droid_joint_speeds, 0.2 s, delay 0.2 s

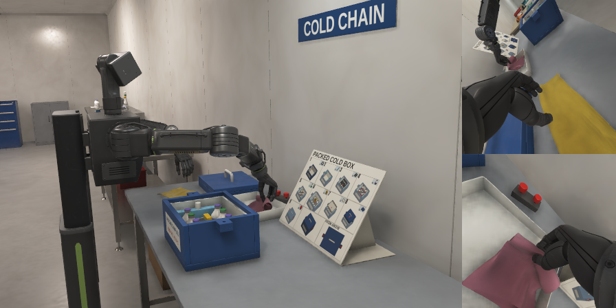R joints 90 24 -110 80 71 -55 60, 601 -80 57, -20 -2 -98, 97 11 -21, 0, tips 12 36 103, 17 49 105, 4 48 105, -10 43 102, -23 45 92. L joints 79 93 -92 121 116 -55 -60, 360 310 112, 0 0 -100, -25 97 0, 46, tips 12 -10 104, 18 -68 105, 3 -69 106, -11 -68 102, -23 -71 91. Torso joints 716. Base. Camera -74 -1621 563, 33 93 -18, 94 -34 -4

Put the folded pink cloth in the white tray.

[-0.10, -0.11, 0.02, -0.24, 0.06, 0.02, -0.14, 1.00, 0.000, 0.000, 0.000, 0.000, 0.000, 0.000, 0.000, 0.000, 0.000, 0.000, 0.000, 0.000, 0.000, 0.000, 0.000, 0.00, 0.00, 0.00, 0.00, 0.00, 0.00, 0.00, 0.43, 0.000, 0.000, 0.000, 0.000, 0.000, 0.000, 0.000, 0.000, 0.000, 0.000, 0.000, 0.000, 0.000, 0.000, 0.000, 0.000, 0.000, 0.000, 0.00]
